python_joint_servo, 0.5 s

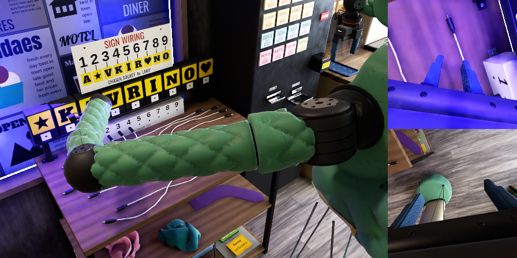R joints 83 82 -70 135 -81 100 -126, 507 -401 367, 0 0 -100, 0 -100 0, 110. L joints 70 60 -84 84 56 -77 90, 864 607 88, 21 36 -91, 87 -49 0, 34. Torso joints 717. Base. Camera -305 800 928, 71 -42 -57, -53 -85 -2
right.servo_j([1.449, 1.437, -1.218, 2.362, -1.421, 1.743, -2.206])
right.gripper.move(0.110)
left.servo_j([1.229, 1.054, -1.462, 1.464, 0.978, -1.336, 1.577])
left.gripper.move(0.034)
torso.move(0.717)
base.move(0.000, 0.000, 0.000)

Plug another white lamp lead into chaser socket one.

right.servo_j([1.449, 1.439, -1.218, 2.364, -1.421, 1.742, -2.206])
left.servo_j([1.228, 0.966, -1.435, 1.238, 1.001, -1.448, 1.794])
